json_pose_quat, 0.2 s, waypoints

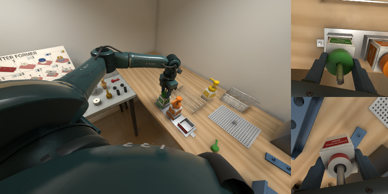R 445 -424 167, 1 -1 -100, 86 50 0, 56. L 524 179 110, -1 0 -100, -54 -84 0, 46. Base. Camera 96 44 540, 57 38 -73, 55 -83 0
{"right": {"position": [0.445, -0.424, 0.167], "rotation": [0.005, 0.498, 0.867, -0.002], "gripper": 0.056}, "left": {"position": [0.524, 0.179, 0.110], "rotation": [0.000, -0.960, 0.280, 0.007], "gripper": 0.046}, "base": [0.000, 0.000, 0.000]}

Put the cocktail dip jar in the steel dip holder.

{"right": {"position": [0.446, -0.363, 0.169], "rotation": [0.000, 0.446, 0.895, 0.000], "gripper": 0.053}, "left": {"position": [0.524, 0.180, 0.110], "rotation": [-0.001, -0.874, 0.485, 0.003], "gripper": 0.040}}
